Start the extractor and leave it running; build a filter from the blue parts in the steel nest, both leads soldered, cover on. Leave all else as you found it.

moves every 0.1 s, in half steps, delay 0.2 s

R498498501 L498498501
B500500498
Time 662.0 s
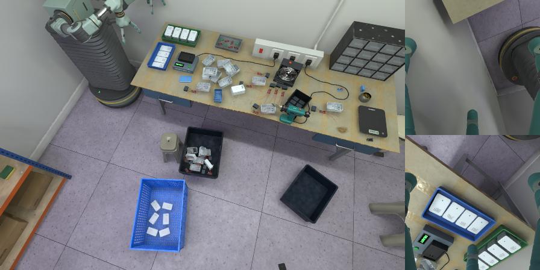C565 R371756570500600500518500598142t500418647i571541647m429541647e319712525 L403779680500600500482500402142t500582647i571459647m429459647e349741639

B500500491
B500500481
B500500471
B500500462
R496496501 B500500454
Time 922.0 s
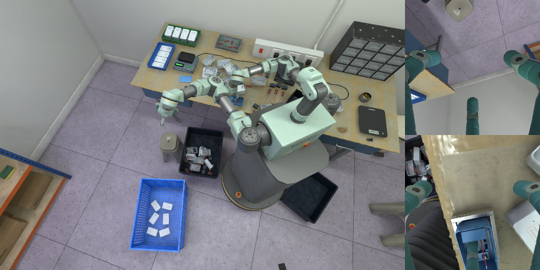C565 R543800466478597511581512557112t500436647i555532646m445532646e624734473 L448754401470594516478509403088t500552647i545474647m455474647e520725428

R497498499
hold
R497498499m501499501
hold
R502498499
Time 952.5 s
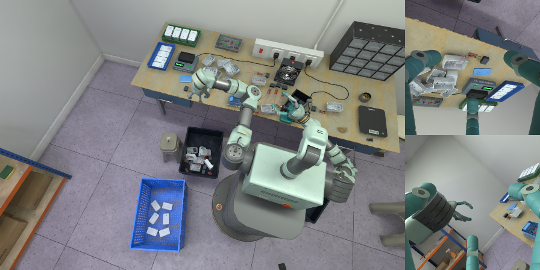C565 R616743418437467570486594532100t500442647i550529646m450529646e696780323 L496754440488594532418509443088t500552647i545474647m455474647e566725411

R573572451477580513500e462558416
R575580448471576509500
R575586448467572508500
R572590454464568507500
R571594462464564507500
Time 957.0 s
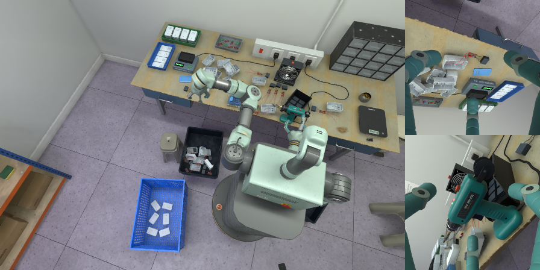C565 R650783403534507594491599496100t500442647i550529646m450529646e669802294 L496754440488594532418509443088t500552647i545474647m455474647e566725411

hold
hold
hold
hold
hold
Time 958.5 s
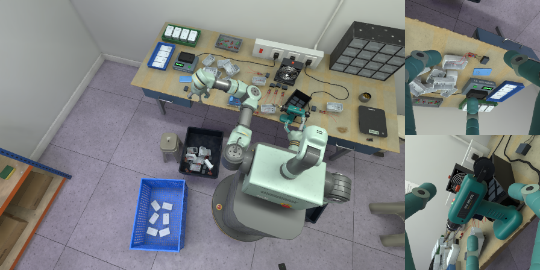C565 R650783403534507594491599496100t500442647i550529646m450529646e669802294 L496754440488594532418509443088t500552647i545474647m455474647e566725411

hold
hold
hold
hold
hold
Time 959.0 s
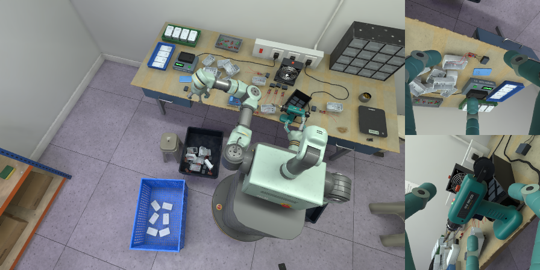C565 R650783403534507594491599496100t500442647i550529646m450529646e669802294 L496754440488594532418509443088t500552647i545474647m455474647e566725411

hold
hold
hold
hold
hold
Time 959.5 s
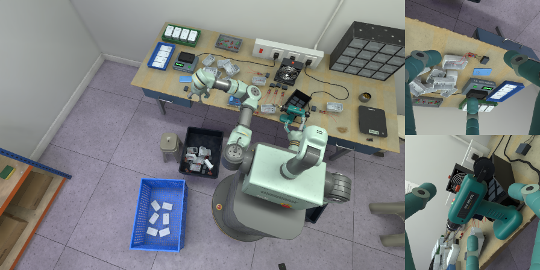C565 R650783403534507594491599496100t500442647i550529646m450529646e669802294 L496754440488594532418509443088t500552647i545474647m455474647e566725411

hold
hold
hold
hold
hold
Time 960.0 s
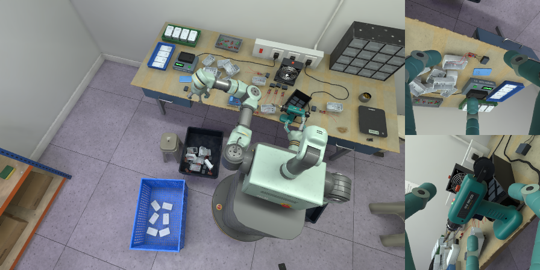C565 R650783403534507594491599496100t500442647i550529646m450529646e669802294 L496754440488594532418509443088t500552647i545474647m455474647e566725411

hold
hold
hold
hold
hold
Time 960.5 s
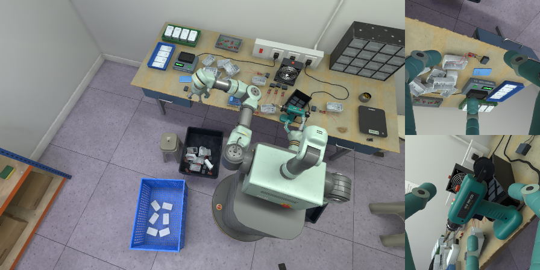C565 R650783403534507594491599496100t500442647i550529646m450529646e669802294 L496754440488594532418509443088t500552647i545474647m455474647e566725411

hold
hold
hold
hold
hold
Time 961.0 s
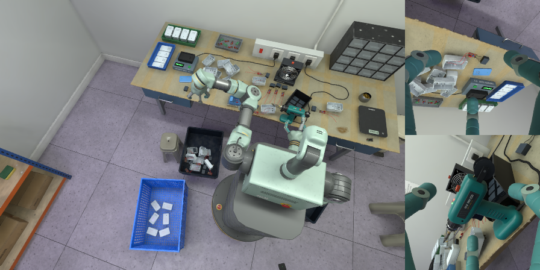C565 R650783403534507594491599496100t500442647i550529646m450529646e669802294 L496754440488594532418509443088t500552647i545474647m455474647e566725411

hold
hold
hold
hold
hold
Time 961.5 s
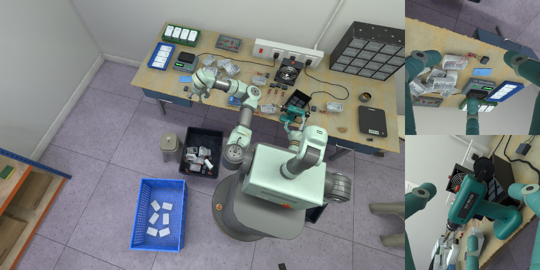C565 R650783403534507594491599496100t500442647i550529646m450529646e669802294 L496754440488594532418509443088t500552647i545474647m455474647e566725411

hold
hold
hold
hold
hold
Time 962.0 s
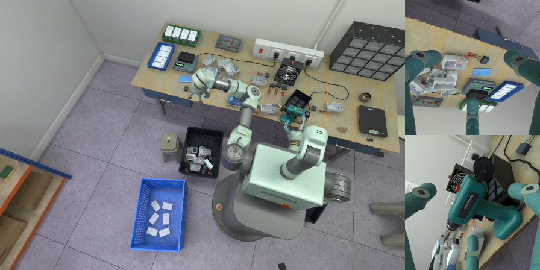C565 R650783403534507594491599496100t500442647i550529646m450529646e669802294 L496754440488594532418509443088t500552647i545474647m455474647e566725411

hold
hold
hold
hold
hold
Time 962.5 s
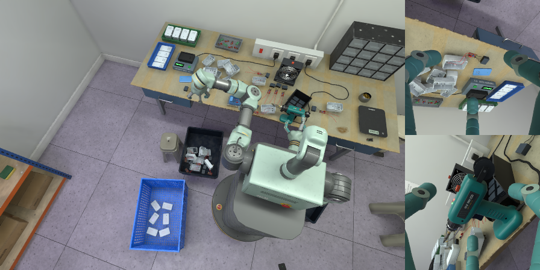C565 R650783403534507594491599496100t500442647i550529646m450529646e669802294 L496754440488594532418509443088t500552647i545474647m455474647e566725411

hold
hold
hold
hold
hold
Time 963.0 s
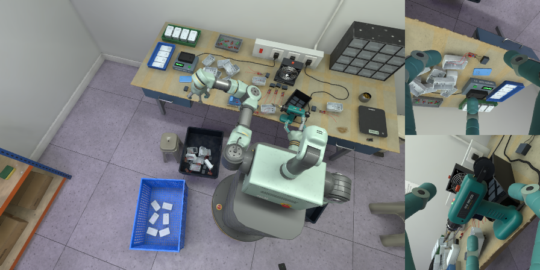C565 R650783403534507594491599496100t500442647i550529646m450529646e669802294 L496754440488594532418509443088t500552647i545474647m455474647e566725411

hold
hold
hold
hold
hold
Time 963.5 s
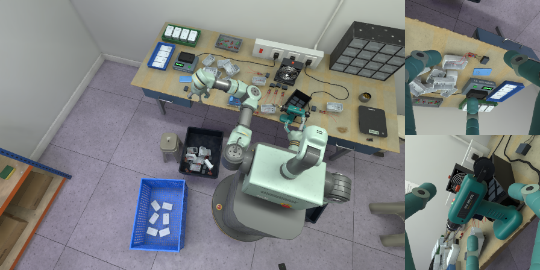C565 R650783403534507594491599496100t500442647i550529646m450529646e669802294 L496754440488594532418509443088t500552647i545474647m455474647e566725411

hold
hold
hold
hold
hold
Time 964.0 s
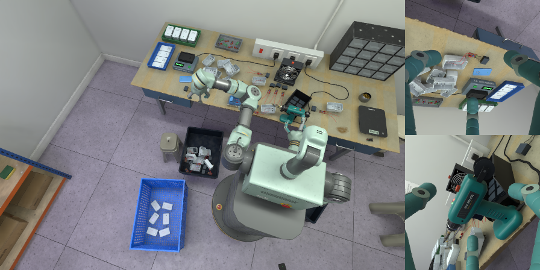C565 R650783403534507594491599496100t500442647i550529646m450529646e669802294 L496754440488594532418509443088t500552647i545474647m455474647e566725411

hold
hold
hold
hold
hold
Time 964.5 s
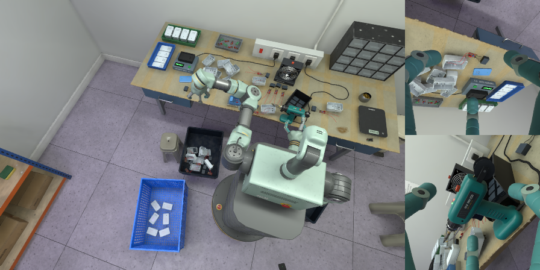C565 R650783403534507594491599496100t500442647i550529646m450529646e669802294 L496754440488594532418509443088t500552647i545474647m455474647e566725411

hold
hold
hold
hold
hold
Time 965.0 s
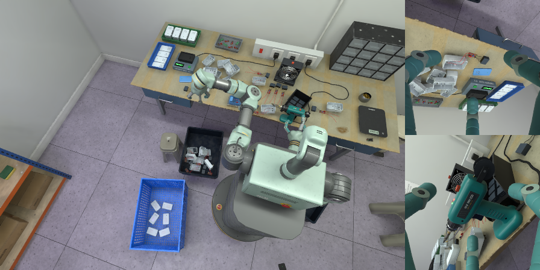C565 R650783403534507594491599496100t500442647i550529646m450529646e669802294 L496754440488594532418509443088t500552647i545474647m455474647e566725411

hold
hold
hold
hold
hold
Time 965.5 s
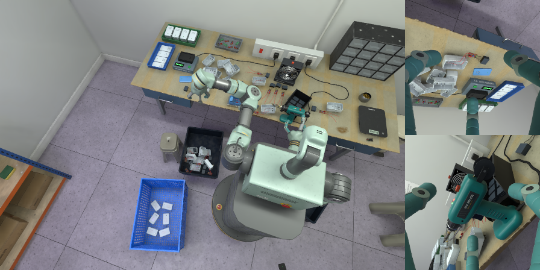C565 R650783403534507594491599496100t500442647i550529646m450529646e669802294 L496754440488594532418509443088t500552647i545474647m455474647e566725411

hold
hold
hold
hold
hold
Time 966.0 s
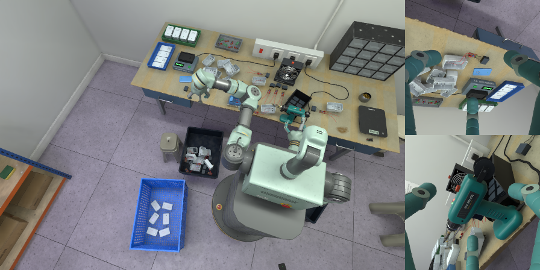C565 R650783403534507594491599496100t500442647i550529646m450529646e669802294 L496754440488594532418509443088t500552647i545474647m455474647e566725411

hold
hold
hold
hold
hold
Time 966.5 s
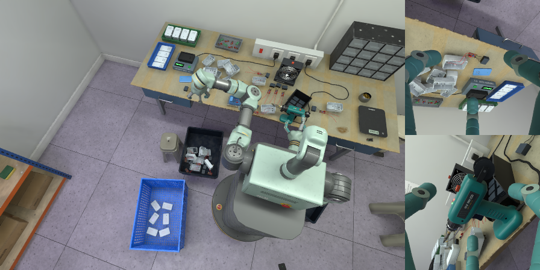C565 R650783403534507594491599496100t500442647i550529646m450529646e669802294 L496754440488594532418509443088t500552647i545474647m455474647e566725411

hold
hold
hold
hold
hold
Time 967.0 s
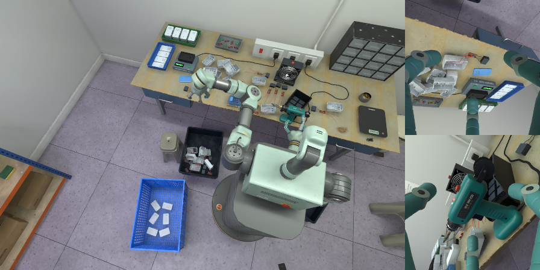C565 R650783403534507594491599496100t500442647i550529646m450529646e669802294 L496754440488594532418509443088t500552647i545474647m455474647e566725411

hold
hold
hold
hold
hold
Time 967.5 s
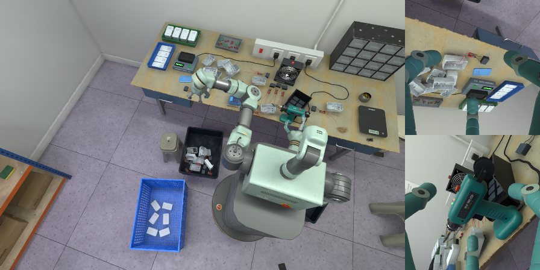C565 R650783403534507594491599496100t500442647i550529646m450529646e669802294 L496754440488594532418509443088t500552647i545474647m455474647e566725411

hold
hold
hold
hold
hold
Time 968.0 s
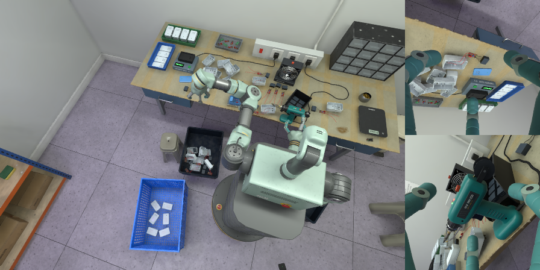C565 R650783403534507594491599496100t500442647i550529646m450529646e669802294 L496754440488594532418509443088t500552647i545474647m455474647e566725411

hold
hold
hold
hold
hold
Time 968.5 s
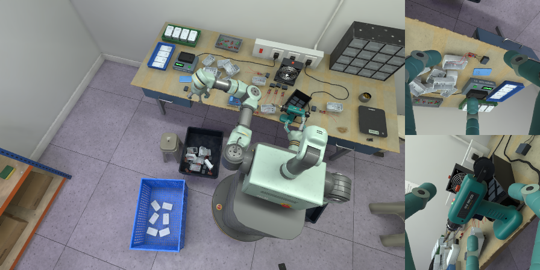C565 R650783403534507594491599496100t500442647i550529646m450529646e669802294 L496754440488594532418509443088t500552647i545474647m455474647e566725411

hold
hold
Rt500499500i501500500m499500500 L493498498500490496500
L485498499501476491500
L471498502500452483500
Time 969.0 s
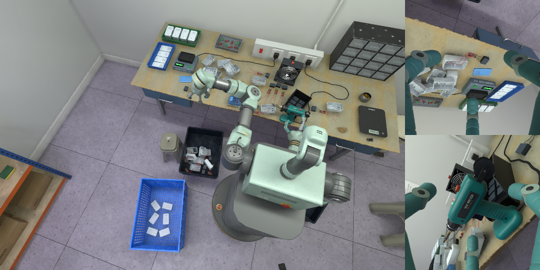C565 R650783403534507594491599496100t500442647i550529646m450529646e669802294 L495754440488594532419510443088t500552647i545474647m455474647e566725411

L458498503497432475500
L448500505498414471500
L442500505497404469500
L440502505497400469500
L440500505496398472500
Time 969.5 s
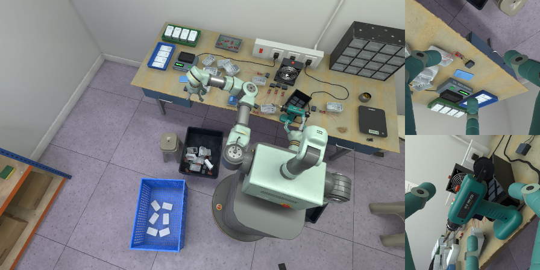C565 R650783403534507594491599496101t500441647i551529646m449529646e669802294 L487754441490596526454519413088t500552647i545474647m455474647e559718414

L438500506496396474500
R501498502 L438500506495396474500
R495502510 L438502506493394477500
R489506521 L440500505494394479500
R480512537 L440500505493394481500
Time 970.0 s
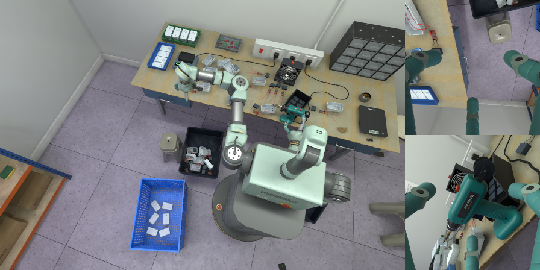C565 R650783404534507594491600496101t500441647i551529646m449529646e669802295 L475755442494598516526517405088t500552647i545474647m455474647e546709416

R476514550500498500500 L440500505492394484500
R478514555 L440500505492394484500
R486512552 L440500505491394486500
R494508541 L442500505490396491500
R500504528 L446498505491404493500
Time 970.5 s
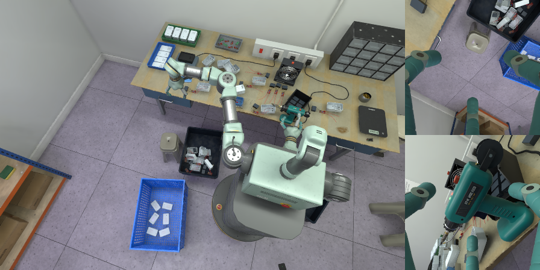C565 R646786413533507594491600496101t500441647i551529646m449529646e665803303 L463756444497600507584506446088t500552647i545474647m455474647e530702415

R503500514 L456498502492420495500
L467496502494440496500
L480498499497464499500
hold
L499496498500494500500
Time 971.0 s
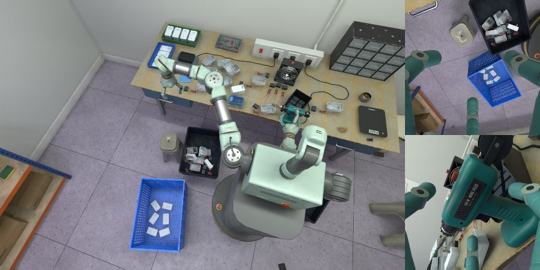C565 R646786417533507594491600495101t500441647i551529646m449529646e665802306 L454757445500600500600500495088t500552647i545474647m455474647e517699412

hold
hold
R501498497
hold
hold
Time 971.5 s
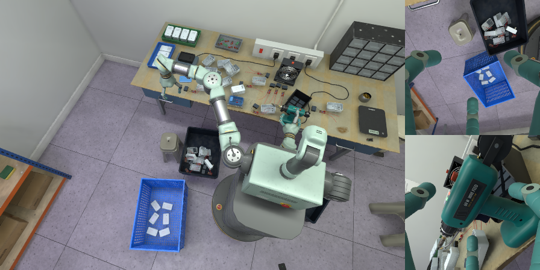C565 R646787417533507594491600495101t500441647i551529646m449529646e665802306 L454757445500600500600500498088t500552647i545474647m455474647e516699412

hold
hold
hold
hold
hold
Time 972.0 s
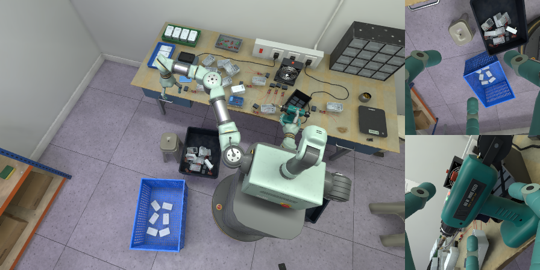C565 R646787417533507594491600495101t500441647i551529646m449529646e665802306 L454757445500600500600500498088t500552647i545474647m455474647e516699412

hold
hold
hold
hold
hold
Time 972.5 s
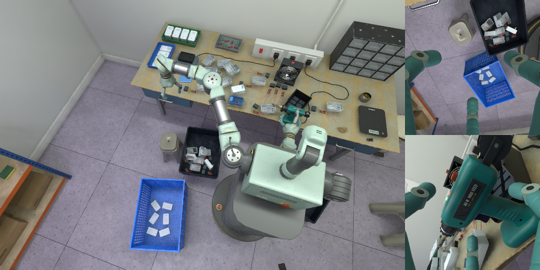C565 R646787417533507594491600495101t500441647i551529646m449529646e665802306 L454757445500600500600500498088t500552647i545474647m455474647e516699412

hold
hold
hold
hold
hold
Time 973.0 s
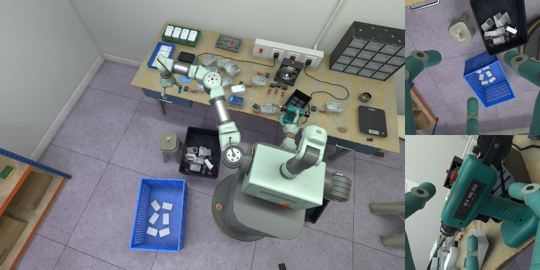C565 R646787417533507594491600495101t500441647i551529646m449529646e665802306 L454757445500600500600500498088t500552647i545474647m455474647e516699412

hold
hold
hold
hold
hold
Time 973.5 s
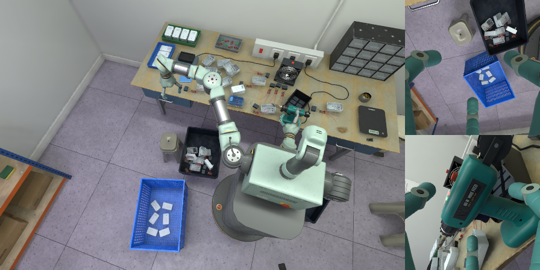C565 R646787417533507594491600495101t500441647i551529646m449529646e665802306 L454757445500600500600500498088t500552647i545474647m455474647e516699412

hold
hold
hold
hold
hold
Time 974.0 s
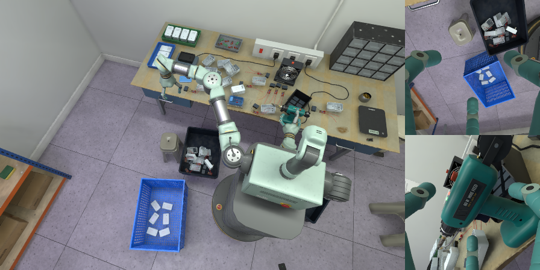C565 R646787417533507594491600495101t500441647i551529646m449529646e665802306 L454757445500600500600500498088t500552647i545474647m455474647e516699412

hold
hold
R503498503
R506498511
R510498520
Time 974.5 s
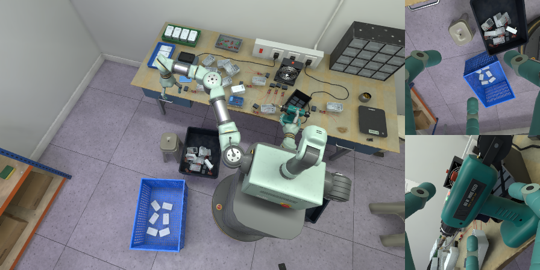C565 R646787417533507594491600495101t500441647i551529646m449529646e665802306 L454757445500600500600500498088t500552647i545474647m455474647e516699412

R512498525
R512498525
R510500520
R505500513
hold
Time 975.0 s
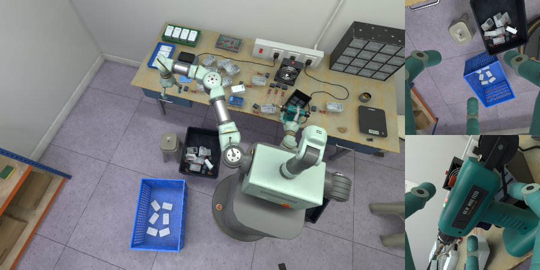C565 R648787421533507594491600495101t500441647i551529646m449529646e665801309 L454757445500600500600500498088t500552647i545474647m455474647e516699412

hold
hold
hold
hold
hold
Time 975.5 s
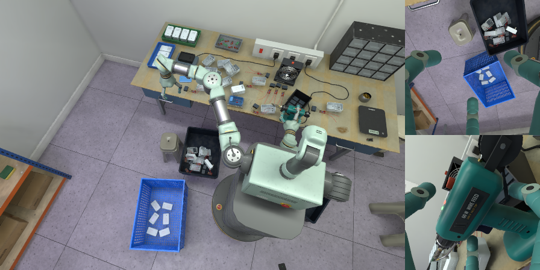C565 R648787423533507594491600495101t500441647i551529646m449529646e666801310 L454757445500600500600500498088t500552647i545474647m455474647e516699412

Rt500508500i494497500m506497500
Rt500513500i489494500m511494500
Ri489494500m511494500
Rt500507500i490494500m511494500
Rt500503500i496497500m504497500
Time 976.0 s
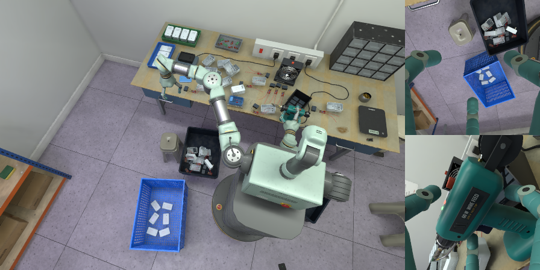C565 R648787423533507594491600495081t500452647i542524646m458524646e666801310 L454757445500600500600500498088t500552647i545474647m455474647e516699412

Rt500504500i496498500m504498500
Rt500505500m502499500
Rt500507499i491495499m509495499
Rt500516496i479488494m521488494
Rt500518495i477487492m523486492
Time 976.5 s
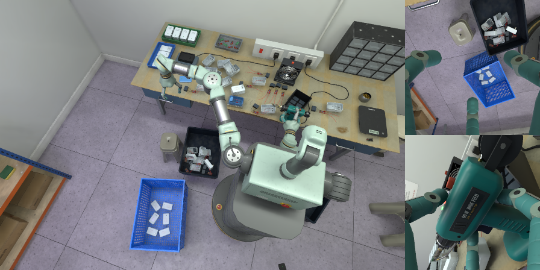C565 R648787423533507594491600495067t500457647i535520646m465521646e666801310 L454757445500600500600500498088t500552647i545474647m455474647e516699412

Rt500513497i489494496m515490495
Rt500511498i492496498m508491498
Rt500508499i496498500m503493499
Rt500506499i498499500m501494500
Rt500505500i500500501m500495500
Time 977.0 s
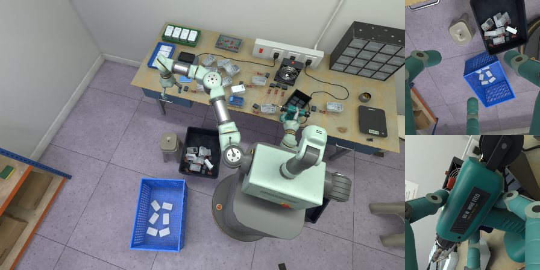C565 R648787423533507594492600496057t500459646i529516645m470520646e666801310 L454757445500600500600500498088t500552647i545474647m455474647e516699412

Rt500505500i501501501m499495500
Rt500504500m499496500
Ri501501500m500497500
Rt500509500i492496500m498501500
Rt500514499i487494500m497502500
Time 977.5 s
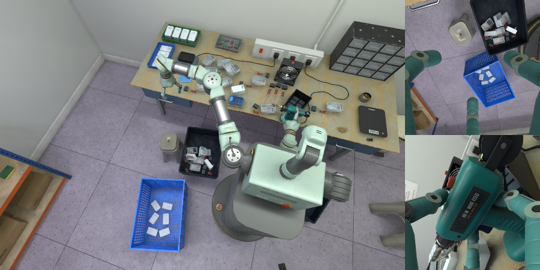C565 R648787423533507594491600495061t500458647i531517646m467520647e666801310 L454757445500600500600500498088t500552647i545474647m455474647e516699412

hold
Ri484491497m499500499
Ri481489495m501498499
Ri479486492m503496499
Ri479485491m505495499
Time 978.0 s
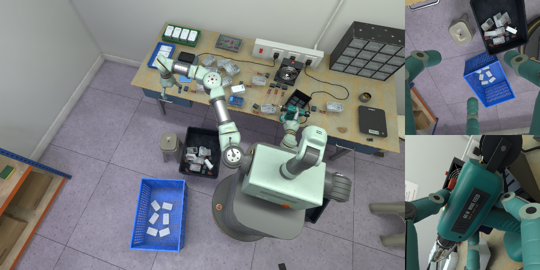C565 R648787422533507594492600496060t500460648i527517649m464522647e666801310 L454757445500600500600500498088t500552647i545474647m455474647e516699412

hold
hold
R499498498
Ri495497497m503500501
Ri493496495m505499500
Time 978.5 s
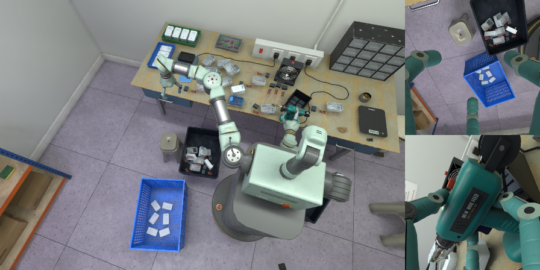C565 R648787423534507594492600495059t500459648i526515649m464521646e666801310 L454757445500600500600500498088t500552647i545474647m455474647e516699412

Rm506499500
Ri489492494m507497499
Ri484489493m508495499
Ri480486491m508493498
hold
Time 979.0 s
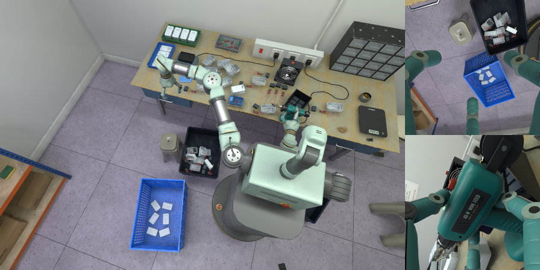C565 R648787423533507594491600496059t500460648i528517647m466522647e666801310 L454757445500600500600500498088t500552647i545474647m455474647e516699412

hold
Ri496497500m500499500
Ri493495499m501499499
Ri489493499m502498499
Ri484489496m503496498
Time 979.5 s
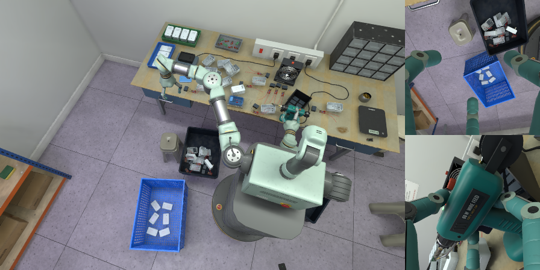C565 R648787423533507594492600496060t500460648i528517648m465522647e666801310 L454757445500600500600500498088t500552647i545474647m455474647e516699412

Ri482487495m504495498
Ri480485491m506494497
Ri480485491m507493498
hold
hold
